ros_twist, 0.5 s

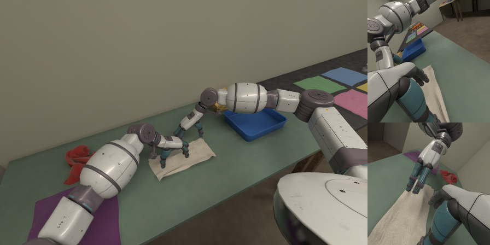R 796 -153 85, 1 -1 -100, 26 97 -1, 105, tips 21 -5 153, 30 120 154, 6 121 155. L 723 -6 87, 0 0 -100, 8 100 0, 105, tips 21 5 153, 30 -121 155, 6 -120 154. Base. Camera 241 233 773, 64 -41 -65, -57 -82 -5

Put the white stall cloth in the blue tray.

right_twist: {linear: {x: 0.022, y: 0.103, z: -0.048}, angular: {x: 0.00, y: 0.01, z: 0.15}}
right_gripper: {position: 0.105}
right_thumb: {thumb_x: 0.000, thumb_y: 0.000, thumb_z: 0.000}
right_index: {index_x: 0.000, index_y: 0.000, index_z: 0.000}
right_middle: {middle_x: 0.000, middle_y: 0.000, middle_z: 0.000}
left_twist: {linear: {x: -0.018, y: -0.104, z: -0.047}, angular: {x: 0.00, y: 0.00, z: -0.16}}
left_gripper: {position: 0.105}
left_thumb: {thumb_x: 0.000, thumb_y: 0.000, thumb_z: 0.000}
left_index: {index_x: 0.000, index_y: 0.000, index_z: 0.000}
left_middle: {middle_x: 0.000, middle_y: 0.000, middle_z: 0.000}
cmd_vel: {linear: {x: 0.000, y: 0.000}, angular: {z: 0.000}}
